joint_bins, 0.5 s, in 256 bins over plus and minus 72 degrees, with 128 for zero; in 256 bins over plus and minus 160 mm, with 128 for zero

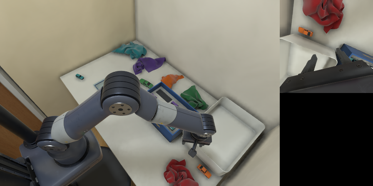R joints 38 52 68 5 56 98, 513 -335 930, 10 1 -99, -65 75 -6, 68. Torso joints 547. Base. Camera 150 -399 1690, 38 47 -80, 78 -63 -1

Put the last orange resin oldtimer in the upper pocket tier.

144 149 103 135 129 168 183 128 128 128 128
